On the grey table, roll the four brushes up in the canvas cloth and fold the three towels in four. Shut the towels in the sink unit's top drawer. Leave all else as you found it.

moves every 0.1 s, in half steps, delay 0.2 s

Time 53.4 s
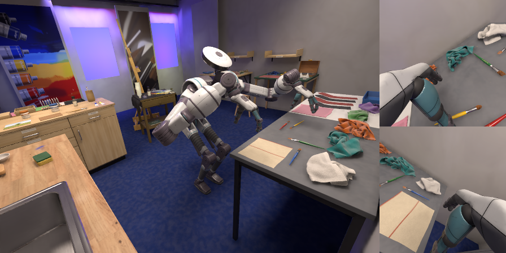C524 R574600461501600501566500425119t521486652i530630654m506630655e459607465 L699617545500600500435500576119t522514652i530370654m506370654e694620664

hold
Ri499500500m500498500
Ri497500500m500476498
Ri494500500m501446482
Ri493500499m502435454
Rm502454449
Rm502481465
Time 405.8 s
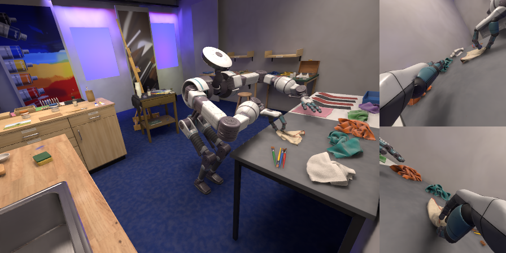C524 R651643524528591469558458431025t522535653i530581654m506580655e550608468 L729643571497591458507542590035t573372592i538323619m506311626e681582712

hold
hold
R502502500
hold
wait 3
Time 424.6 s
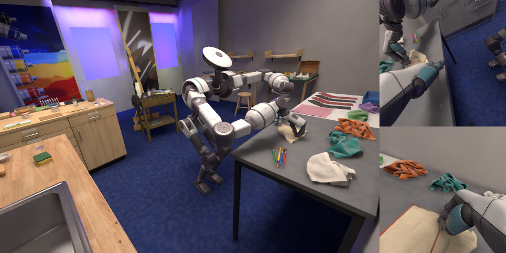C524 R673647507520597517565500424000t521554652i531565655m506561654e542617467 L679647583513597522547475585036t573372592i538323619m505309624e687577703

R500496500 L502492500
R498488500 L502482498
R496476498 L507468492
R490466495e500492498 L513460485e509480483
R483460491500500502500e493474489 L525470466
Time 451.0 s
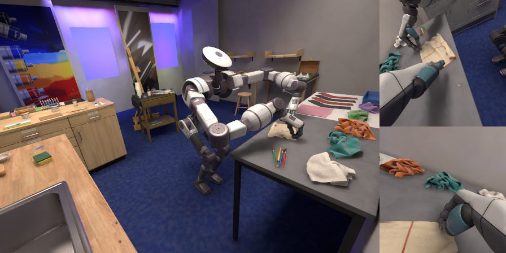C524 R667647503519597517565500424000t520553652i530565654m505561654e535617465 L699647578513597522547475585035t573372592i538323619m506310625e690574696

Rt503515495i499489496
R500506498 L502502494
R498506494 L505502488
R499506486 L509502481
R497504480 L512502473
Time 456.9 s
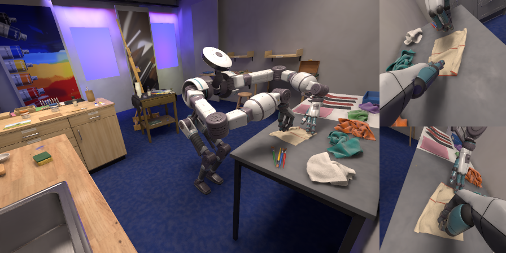C524 R648636510478597494594523526000t520552652i531566655m506563654e533598460 L715647541513597521548475584036t573372592i538323619m507309624e701568657

R499500508
hold
R500500500500500500500
hold
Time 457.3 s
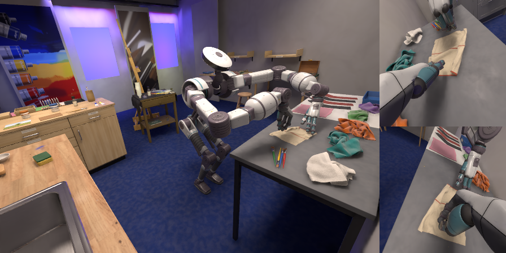C524 R647636513475597491590526534000t520552652i531566655m506563654e536598460 L715647541513597521548475584035t573372592i538323619m507309624e701568657

hold
Rt502500500i500505501m500501500
Rt529513495i502533504m499517505
Rt551529482i505574493m498563508
Rt553546464i506593470m499594493
Rt529553452i505571463m501593471
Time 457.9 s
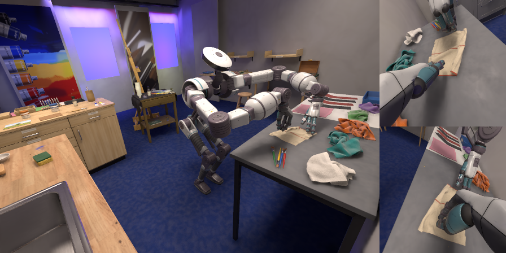C524 R647636513475597491590526534003t540559651i532589659m505576658e536597460 L715647541513597521548475584035t573372592i538323619m507309624e701568657

Rt499548455m502556471
Rt489529473
Rt493512489i500505495m501512488
Rt497504499
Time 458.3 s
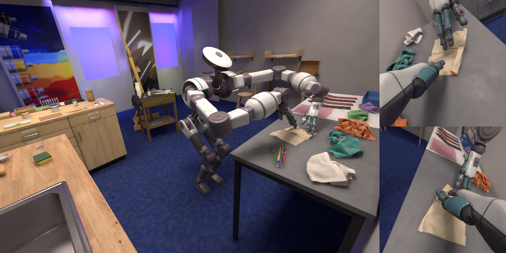C524 R647636513475597491590526534036t579621596i538674623m506681635e536597460 L715647541513597521548475584035t573372592i538323619m507309624e701568657

R502502500t498502500i499501499
R504504502t498500501i500501498
R508506505t501499501
R512508507t500500499i500499500
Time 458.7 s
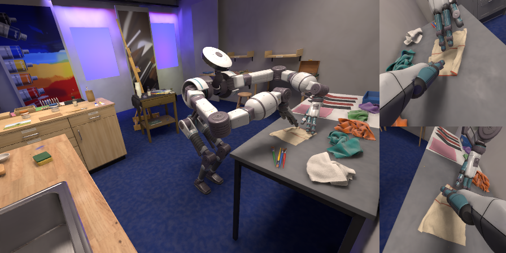C524 R647636513475597491590526534035t572628592i538678620m506689626e536598460 L715647541513597521548475584035t573372592i538323619m507309624e701568657

R513512509t500501499i500499501
R515514511
R517518513
R515520511
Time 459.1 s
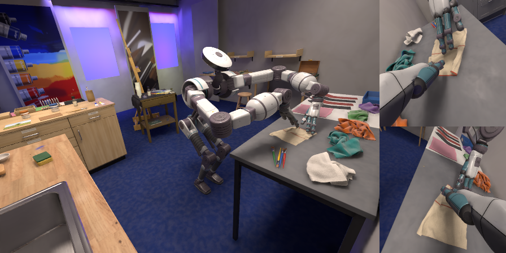C524 R649638514475596491590526534035t573628591i538677619m506689626e538598461 L715647541513597521548475584035t573372592i538323619m507309624e701568657

R511524509e508506505
R507524509
R501522510
R497520514
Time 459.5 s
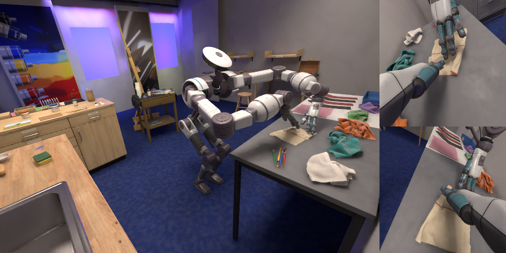C524 R652642517475596491590526534035t573628591i538677619m506689626e541600463 L715647541513597521548475584035t573372592i538323619m507309624e701568657

R495512518
R490506521
R488502523
R488502525
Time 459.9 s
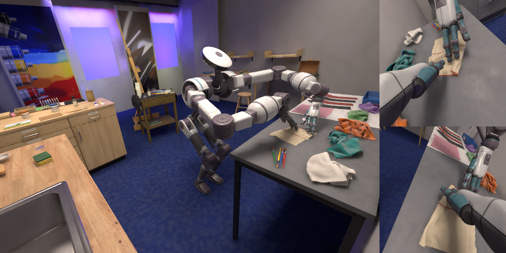C524 R651645520475597491591526533035t573628591i538677619m506689626e541602463 L715647541513597521548475584035t573372592i538323619m507309624e701568657

R488500523
R488500523
R486500523
R486500523
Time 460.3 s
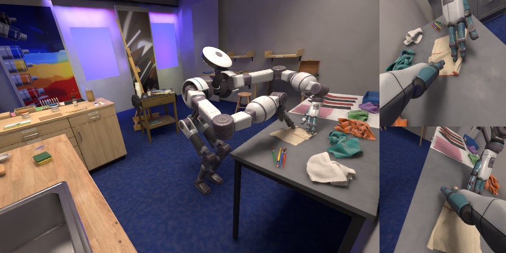C524 R649645525476597491591526534035t573628591i538677619m506689626e541603463 L715647541513597521548475584035t573372592i538323619m507309624e701568657

R486500521e498496498
R489500519e500494498
R491500515
R495502510
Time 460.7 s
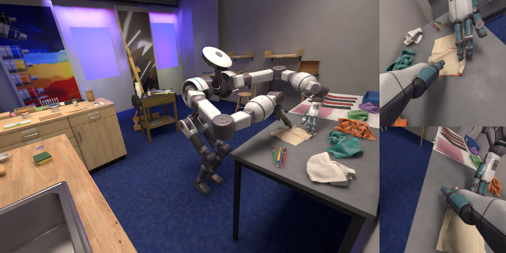C524 R646645529476597491591526533035t573628591i538677619m506689626e541603463 L715647541513597521548475584035t573372592i538323619m507309624e701568657

R498502506
hold
hold
hold
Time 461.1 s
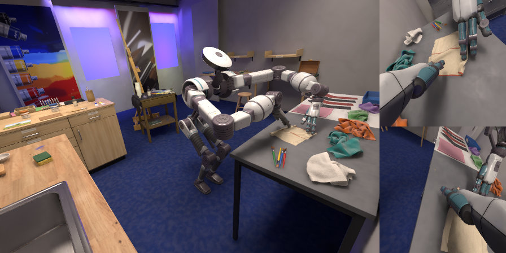C524 R645645531476597491591526533035t573628591i538677619m506689626e541603463 L715647541513597521548475584035t573372592i538323619m507309624e701568657

R500500502
R500500504
R497500508
R495500512
R493500516
R493500518
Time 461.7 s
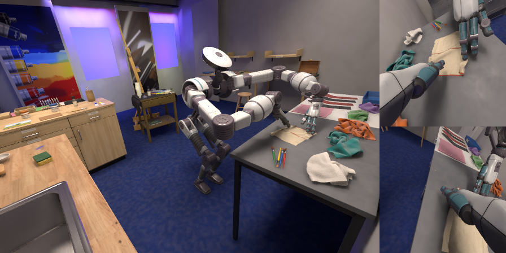C524 R645645532475597491591526534035t573628591i538677619m506689626e542603463 L715647541513597521548475584035t573372592i538323619m507309624e701568657

R495502518
R495502518
R493500520
R493500520
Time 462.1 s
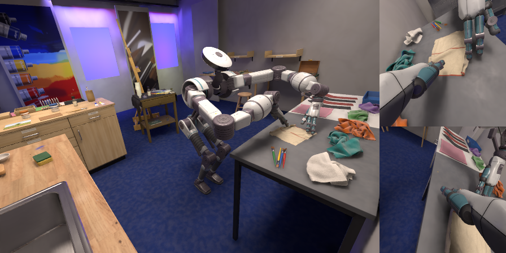C524 R643645536476597491591526534035t573628591i538677619m506689626e542603464 L715647541513597521548475584035t573372592i538323619m507309624e701568657

R493500518
R493502518
R495500516
R495500514
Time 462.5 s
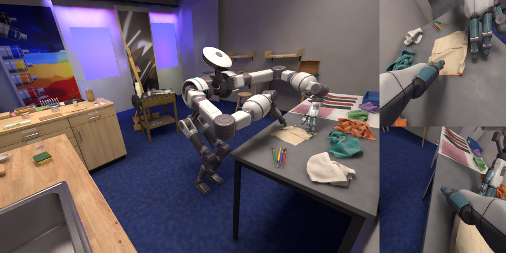C524 R641645540476597491591526533035t573628591i538677619m506689626e544604464 L715647541513597521548475584035t573372592i538323619m507309624e701568657

R497500510
R497500508
R500500504
hold
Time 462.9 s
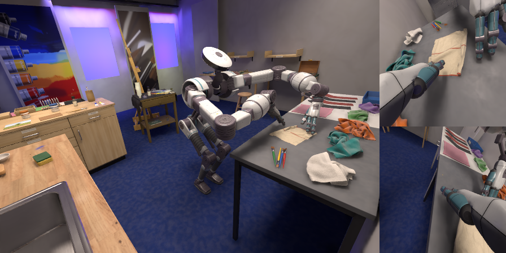C524 R640645543476597491591526533035t573628591i538677619m506689626e544604465 L715647541513597521548475584035t573372592i538323619m507309624e701568657

hold
R498492498 L498496500
R498482498 L498486500e500488496
R494470496 L494472498e496482498
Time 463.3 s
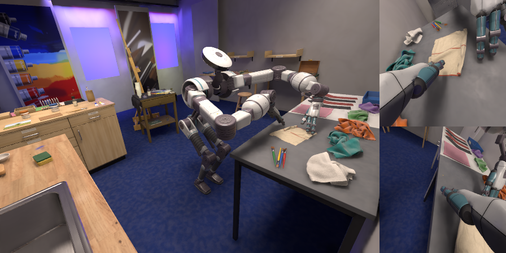C524 R640645543475597491591526533035t573628591i538677619m506689626e545604465 L715647541513597521548475584035t573372592i538323619m507309624e701568657

R489464491 L488464495e498484498
R476470476e469476484 L469474492e498486496
R463482461 L451488484e498486494
R458494449 L441496480
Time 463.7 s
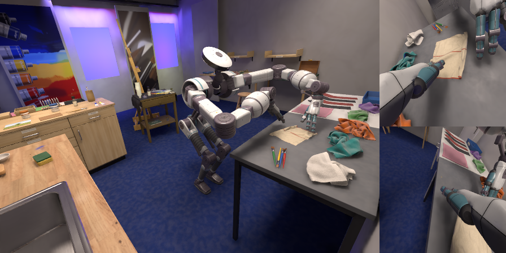C524 R638638541476597491590526534035t573628591i538677619m506689626e542600463 L712641540513597522547474584035t573372592i538323619m506310626e701565657

R456500445 L439500478
R458500445 L443498478
R458502447e431496487 L443500480
R458500447e429492487 L441502478
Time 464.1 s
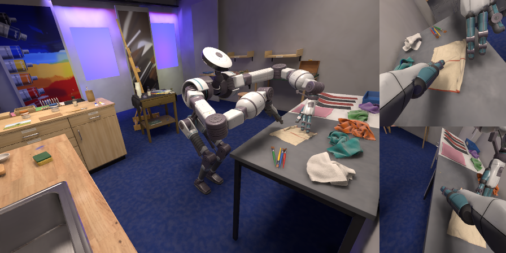C524 R630638531476597491591526534035t573628591i538677619m506689626e532600459 L702641536513596523547474584035t573372592i538323619m506310626e701564655

R458500445 L439500478
R458502445 L439502478
R462500445 L441500478
R462500445 L443502480e498486472
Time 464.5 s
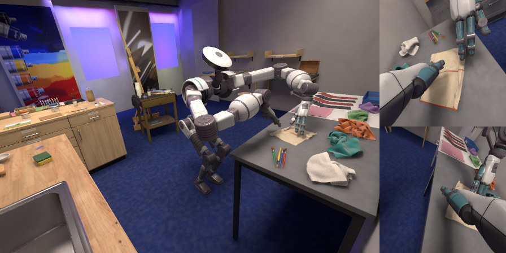C524 R620638519476597491591526534035t573628591i538677619m506689626e513599456 L688641531513597522547474584035t573372592i538323619m506311626e701562650

R462502445e438494498 L443502480
R469512456e448494500 L451506482e500494476
R478520466 L461510485e501506480
R487530481 L476522494e501510484
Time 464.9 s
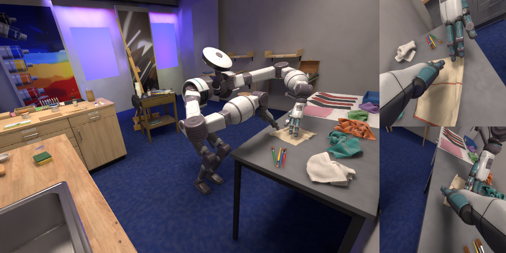C524 R613638509476597492591526534035t573628591i538677619m506689626e503599456 L677641527513596523547474584035t573372592i538323619m506311626e701559645

R495520486 L488516495
L494508498
hold
R500500502 L500500500
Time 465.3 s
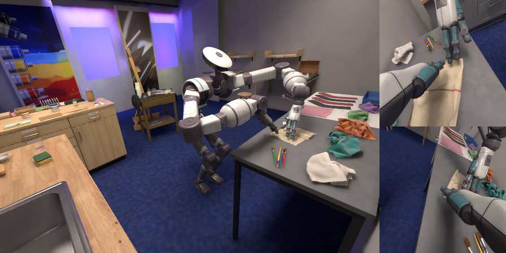C524 R610643505475597492590526534035t573628591i538677619m506689626e497600456 L673644525513597523547474584035t573372592i538323619m506311626e701560642

hold
hold
hold
R500502500 L500502500
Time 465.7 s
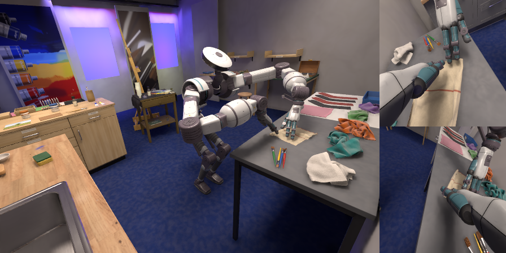C524 R610643505475597491590526534035t573628591i538677619m506689626e497600456 L672644525513597522547474584035t573372592i538323619m506311626e701560642

R500504502 L500506500
R498510502 L500510500
R498512502 L500514500
R498512500 L500512500
R500508500 L500510500
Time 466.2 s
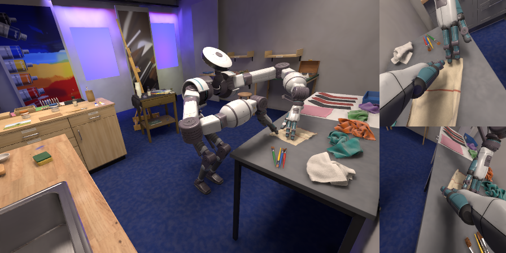C524 R610644505475597491590526534035t573628591i538677619m506689626e497601456 L673646525513597522547474584035t573372592i538323619m506311626e701561642

R500504500
hold
hold
hold
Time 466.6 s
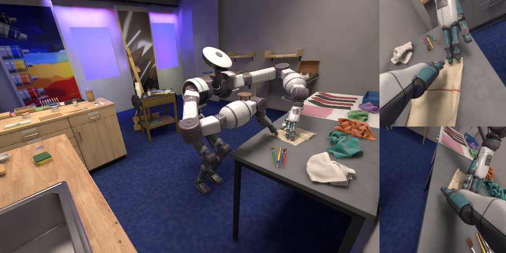C524 R610645505475597491590526534035t573628591i538677619m506689626e497602456 L673647525513597521547476585035t573372592i538323619m506310625e701562642

R500500502
R498500504
R495500508
R493500510
R493500514
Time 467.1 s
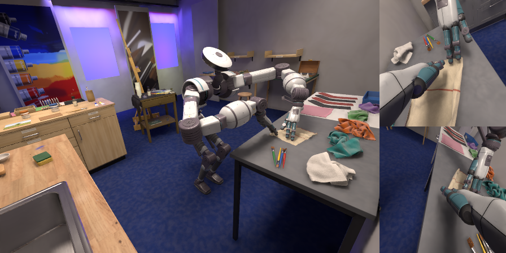C524 R610645506475597491590526534035t573628591i538677619m506689626e496602456 L673647525513597521547476585035t573372592i538323619m506310625e701562642

R491500515
R491500515
R491500515
R491500517
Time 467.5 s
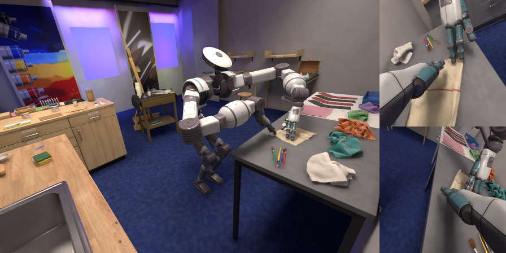C524 R608645508475597491590526534035t573628591i538677619m506689626e496602456 L673647525513597521547476585035t573372592i538323619m506310625e701562642

R491502517
R491502515
R489500515
R489500515e494492500
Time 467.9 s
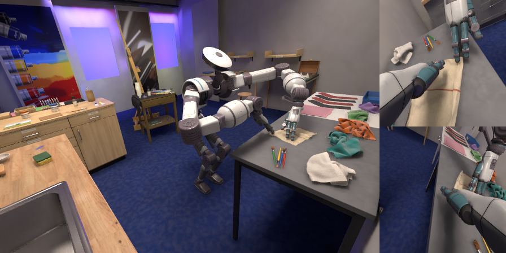C524 R606645512475597491591526534035t573628591i538677619m506689626e495603457 L673647525513597521547476585035t573372592i538323619m506310625e701562642

R491500515
R493500514
R493500512
R495500508
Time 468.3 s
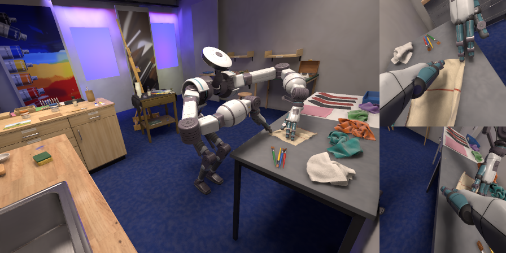C524 R604645515476597491591526534035t573628591i538677619m506689626e495601457 L673647525513597521547476585035t573372592i538323619m506310625e701562642

R498500506
hold
hold
hold
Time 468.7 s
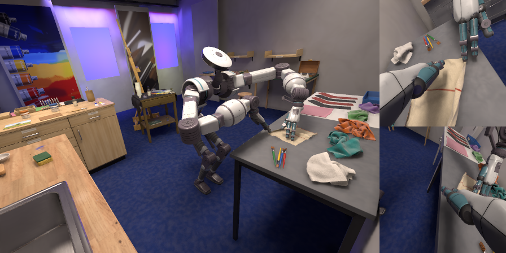C524 R603645517475597491591526534035t573628591i538677619m506689626e495602457 L673647525513597521547476585035t573372592i538323619m506310625e701562642

R500490498
R500478496
R499468482
R496468466
R492476439
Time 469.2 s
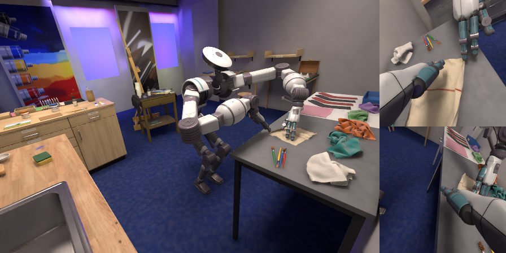C524 R603642517476597491590526534035t573628591i538677619m506689626e495600456 L673647525513597521547476585035t573372592i538323619m506310625e701562642

R488488419
R485494409
R483496407498500500500e450484504
R483498407
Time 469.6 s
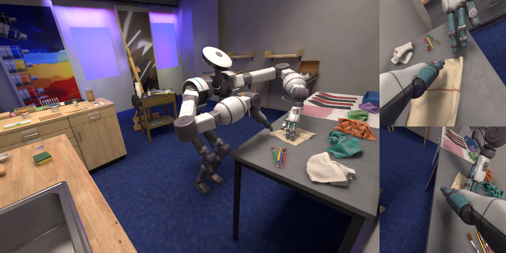C524 R601638506476597492591526534035t573628591i538677619m506689626e489598456 L673647525513597521547476585035t573372592i538323619m506310625e701562642

R485498409
R485498409
R483500407
R483500408
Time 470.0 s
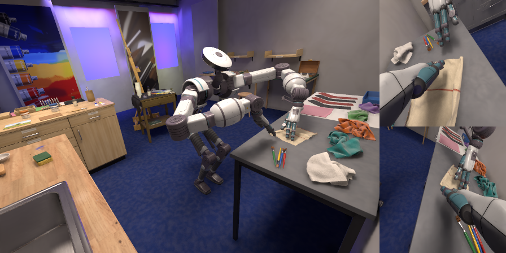C524 R597637485476597491591526534035t573628591i538677619m506689626e477596458 L673647525513597521547476585035t573372592i538323619m506310625e701562642

R483500408
R485500409e486490503
R485502409
R485504409
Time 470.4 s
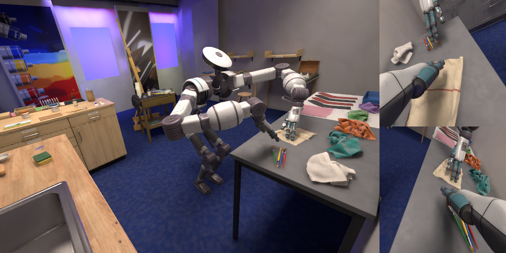C524 R594637466476597492591525534035t573628591i538677619m506689626e473595459 L673647525513597521547476585035t573372592i538323619m506310625e701562642

R486510411
R490514419
R493518433
R493518453
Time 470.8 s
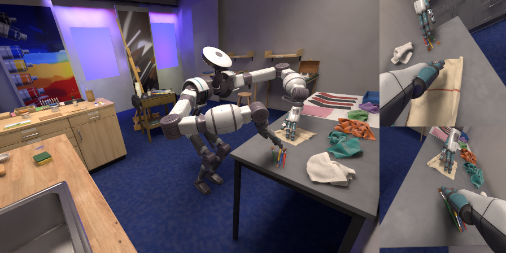C524 R590638447476597492591525534035t573628591i538677619m506689626e472595459 L673647525513597521547476585035t573372592i538323619m506310625e701562642

R496512470
R499506484
hold
hold
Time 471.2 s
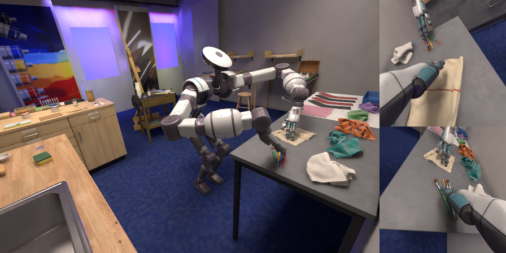C524 R589641438476597492591525534035t573628591i538677619m506689626e473596459 L673647525513597521547476585035t573372592i538323619m506310625e701562642

hold
R500502500
R500504500
R500508500
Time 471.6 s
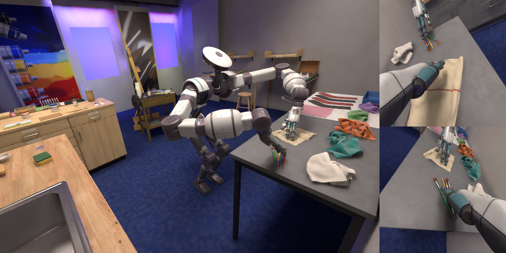C524 R589641438476597491590526534035t573628591i538677619m506689626e473596459 L673647525513597521547476585035t573372592i538323619m506310625e701562642

R500510500
R498510500
R498510500e496494500
R494506504
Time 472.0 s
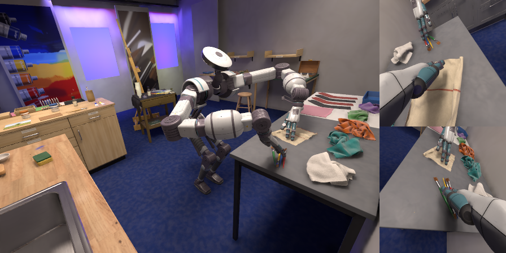C524 R589643438476597491590526534035t573628591i538677619m506689626e473597459 L673647525513597521547476585035t573372592i538323619m506310625e701562642

R490502505
R490500505
R489500507
R489500507
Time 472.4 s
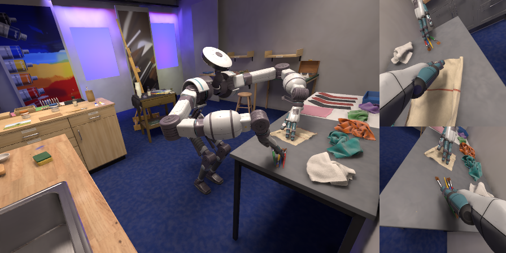C524 R587644439476597491591526534035t573628591i538677619m506689626e470596460 L673647525513597521547476585035t573372592i538323619m506310625e701562642

R489500507
R488500505
R488502505
R489502507
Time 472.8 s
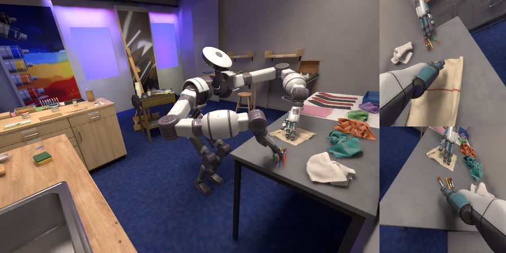C524 R585644440476597491591526534035t573628591i538677619m506689626e469596460 L673647525513597521547476585035t573372592i538323619m506310625e701562642

R489500507
R489500507
R488500505
R488500505
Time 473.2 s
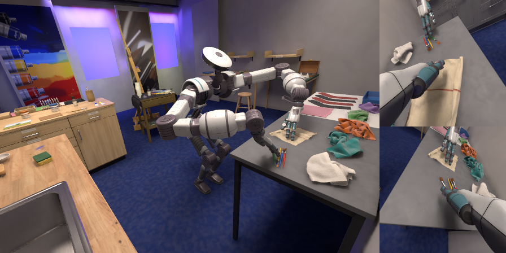C524 R583643441476597491591526534035t573628591i538677619m506689626e466596461 L673647525513597521547476585035t573372592i538323619m506310625e701562642

R490500505
R489502507
R489500507
R487500507
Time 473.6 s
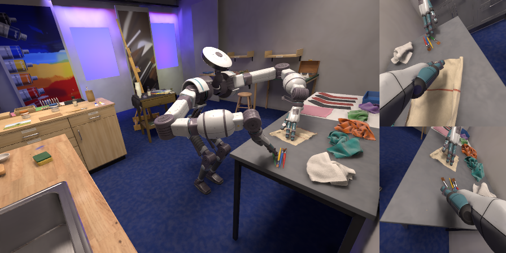C524 R580644443476597491591526534035t573628591i538677619m506689626e463596462 L673647525513597521547476585035t573372592i538323619m506310625e701562642

R489500507
R490502505
R492500503
R494502504
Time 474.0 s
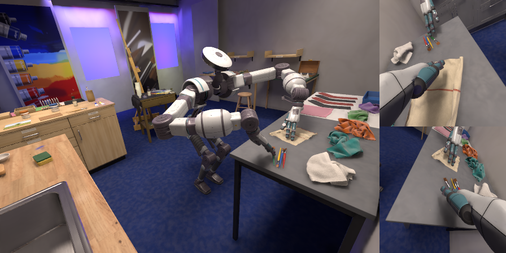C524 R578643444476597491591525534035t573628591i538677619m506689626e461595463 L673647525513597521547476585035t573372592i538323619m506310625e701562642

hold
R498502500
hold
R500500500
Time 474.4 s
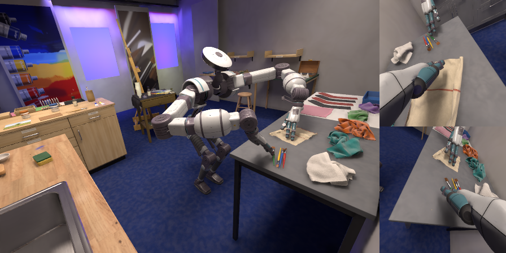C524 R577644445476597491591526534035t573628591i538677619m506689626e459595463 L673647525513597521547476585035t573372592i538323619m506310625e701562642

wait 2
R500498500
R502496498
R504494498
R506494498
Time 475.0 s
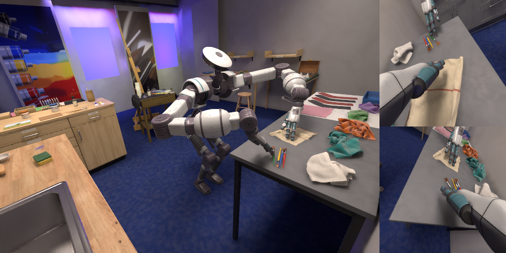C524 R577643445476597491591526534035t573628591i538677619m506689626e459595463 L673647525513597521547476585035t573372592i538323619m506310625e701562642

R510496497
R513498493
R515500491
R515500491
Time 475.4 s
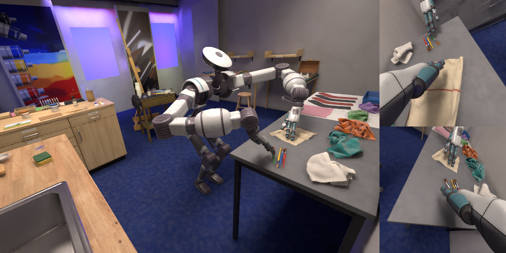C524 R578642445476597492591526534035t573628591i538677619m506689626e460595463 L673647525513597521547476585035t573372592i538323619m506310625e701562642

R515500491
R513502493
R510506495
R508510495
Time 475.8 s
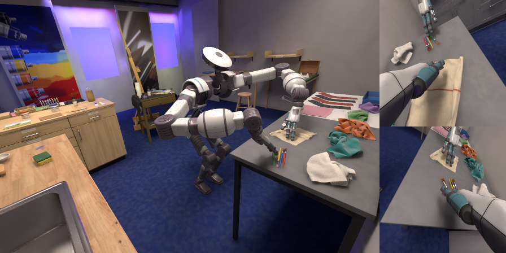C524 R581642443476597492591526534035t573628591i538677619m506689626e464596462 L673647525513597521547476585035t573372592i538323619m506310625e701562642

R508510495
R508510495
R510506495e510496497
R513504493
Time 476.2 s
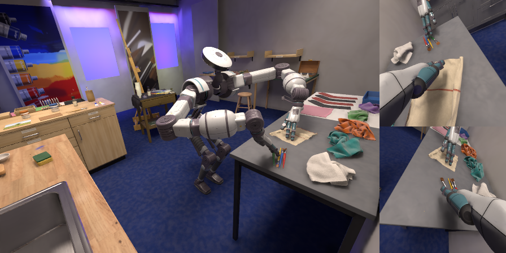C524 R583644442476597492591526534035t573628591i538677619m506689626e466597461 L673647525513597521547476585035t573372592i538323619m506310625e701562642

R515500491
R515502491
R515500491
R515502491
